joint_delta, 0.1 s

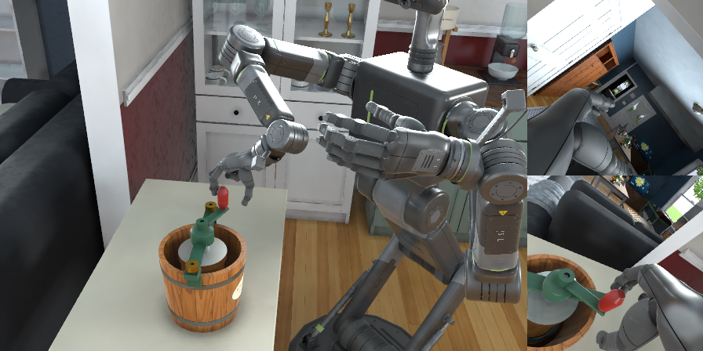R joints 109 15 -114 105 76 -104 144, 456 -116 301, 8 -11 -99, 52 -84 14, 62, tips 15 9 124, 24 86 125, 6 86 125, -10 41 66, -22 39 60. L joints 52 38 13 101 84 -63 72, 504 303 679, 25 -96 16, -96 -27 -11, 96, tips 15 12 123, 21 -106 124, 4 -106 125, -13 -107 122, -28 -104 102. Torso joints 338. Base. Camera 990 786 964, -49 -71 -50, -83 55 4

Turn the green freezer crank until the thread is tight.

R509489489503513510513499t500500500i500499500m500499500r500500500l500500500 L499500501500500500499500 B500500500
